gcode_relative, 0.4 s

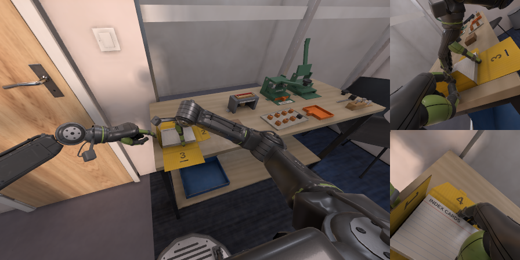R 536 -76 814, 2 1 -100, 100 -1 2, 96, tips 14 -13 123, 21 106 124, 4 105 124, -12 104 122, -28 102 104. L 508 92 830, 13 -34 -93, -33 87 -36, 0, tips 33 -78 94, 29 -109 121, 6 -40 64, -10 -38 58, -22 -37 55. Base. Camera 100 -22 1244, 71 -20 -68, -27 -96 0

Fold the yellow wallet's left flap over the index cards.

T1 G91 G1 X-0.2 Y-0.3 Z0.1 A0.0 B0.0 C0.0 S89.2
T2 G91 G1 X-14.6 Y-36.0 Z7.3 A7.8 B2.7 C8.1 S0.5
T2 M100 (index) -0.5 0.6 1.0
